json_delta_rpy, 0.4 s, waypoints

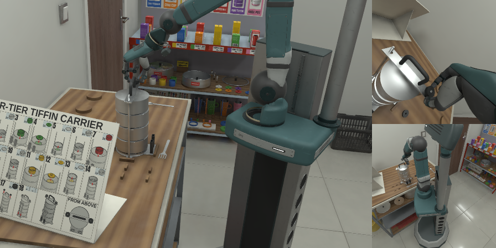R 238 -411 1149, -14 -10 -99, 58 -81 0, 16, tips 15 25 124, 15 69 125, 6 43 74. Base. Camera 1176 459 1620, -74 -51 -45, -59 80 6

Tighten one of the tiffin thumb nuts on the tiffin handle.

{"arm": {"position": {"x": 0.9, "y": 1.8, "z": -1.0}, "rotation": {"roll": -5.9, "pitch": 8.9, "yaw": 13.5}, "grip": 0.11, "thumb": {"thumb_x": 0.3, "thumb_y": 4.4, "thumb_z": 0.0}, "index": {"index_x": -0.1, "index_y": -2.5, "index_z": -0.1}, "middle": {"middle_x": -0.1, "middle_y": -0.1, "middle_z": -0.2}}}
